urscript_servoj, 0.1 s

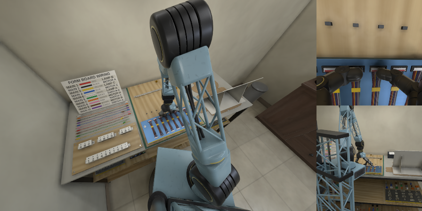R joints -43 33 -20 130 19 18 69, 510 182 29, 5 -8 -100, 48 -87 9, 25, tips 0 -25 155, 30 119 162, 0 24 160, -30 125 157. Torso joints 488. Base. Head 7 54. Camera 12 212 828, 59 7 -81, 12 -99 0
servoj([-0.7433, 0.5798, -0.3531, 2.2757, 0.3261, 0.3203, 1.2034])
rq_move(213)
set_thumb([0.000, -0.025, 0.155])
set_index([0.030, 0.119, 0.162])
set_middle([0.000, 0.024, 0.160])
set_ring([-0.030, 0.125, 0.157])
set_torso([0.488])
set_base([0.000, 0.000, 0.0000])
set_head([0.1181, 0.9376])

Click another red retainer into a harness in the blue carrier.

servoj([-0.7408, 0.6008, -0.3480, 2.2736, 0.3299, 0.3033, 1.2041])
rq_move(209)
set_thumb([0.000, -0.027, 0.159])
set_index([0.030, 0.124, 0.156])
set_base([0.000, 0.000, -0.0001])
